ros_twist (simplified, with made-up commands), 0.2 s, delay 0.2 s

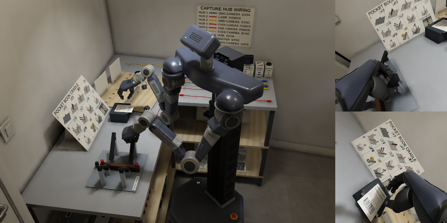R 240 -516 168, 10 -27 -96, 89 -40 21, 21, tips 15 28 125, 24 65 125, 6 65 125, -10 40 66, -22 39 60. L 392 -175 132, -15 -14 -98, -70 71 1, 17, tips 15 -30 125, 24 -61 126, 6 -61 125, -10 -43 56, -22 -42 51. Base. Camera 925 1011 1260, -44 -67 -60, -82 57 -5

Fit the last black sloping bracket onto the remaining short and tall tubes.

right_twist: {linear: {x: 0.000, y: 0.000, z: 0.000}, angular: {x: 0.00, y: 0.00, z: 0.00}}
right_gripper: {position: 0.021}
right_thumb: {thumb_x: 0.000, thumb_y: 0.000, thumb_z: 0.000}
right_index: {index_x: 0.000, index_y: 0.000, index_z: 0.000}
right_middle: {middle_x: 0.000, middle_y: 0.000, middle_z: 0.000}
right_ring: {ring_x: 0.000, ring_y: 0.000, ring_z: 0.000}
right_little: {little_x: 0.000, little_y: 0.000, little_z: 0.000}
left_twist: {linear: {x: 0.000, y: 0.000, z: 0.000}, angular: {x: 0.00, y: 0.00, z: 0.00}}
left_gripper: {position: 0.031}
left_thumb: {thumb_x: -0.001, thumb_y: 0.022, thumb_z: 0.000}
left_index: {index_x: 0.003, index_y: -0.028, index_z: 0.000}
left_middle: {middle_x: 0.000, middle_y: -0.021, middle_z: 0.000}
left_ring: {ring_x: 0.001, ring_y: 0.006, ring_z: 0.008}
left_little: {little_x: -0.002, little_y: 0.005, little_z: 0.005}
cmd_vel: {linear: {x: 0.000, y: 0.000}, angular: {z: 0.00}}
